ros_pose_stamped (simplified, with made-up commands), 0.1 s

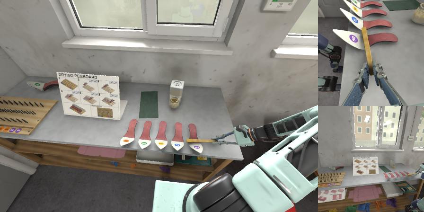R 387 -160 33, 11 68 -72, 97 9 23, 13. Base. Head 6 49. Camera -2 143 757, 66 7 -75, 10 -99 0
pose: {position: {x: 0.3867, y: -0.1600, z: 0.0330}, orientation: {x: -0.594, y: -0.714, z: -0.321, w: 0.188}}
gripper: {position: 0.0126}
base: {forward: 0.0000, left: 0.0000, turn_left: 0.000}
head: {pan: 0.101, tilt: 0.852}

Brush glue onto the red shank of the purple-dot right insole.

pose: {position: {x: 0.3869, y: -0.1675, z: 0.0306}, orientation: {x: -0.594, y: -0.713, z: -0.321, w: 0.188}}
gripper: {position: 0.0085}
base: {forward: 0.0000, left: 0.0001, turn_left: 0.000}
head: {pan: 0.098, tilt: 0.850}
